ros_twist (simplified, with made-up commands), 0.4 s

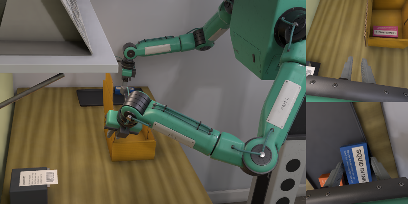R 467 -598 24, 8 -1 -100, -17 -98 0, 65. L 629 135 185, 19 -59 -78, -97 0 -24, 20. Base. Camera 822 1290 862, -24 -87 -42, -97 22 9

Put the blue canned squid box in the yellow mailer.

right_twist: {linear: {x: 0.000, y: 0.001, z: 0.004}, angular: {x: 0.01, y: 0.00, z: 0.00}}
right_gripper: {position: 0.062}
left_twist: {linear: {x: 0.001, y: 0.000, z: 0.000}, angular: {x: 0.00, y: 0.00, z: 0.00}}
left_gripper: {position: 0.020}
cmd_vel: {linear: {x: 0.000, y: 0.000}, angular: {z: 0.000}}
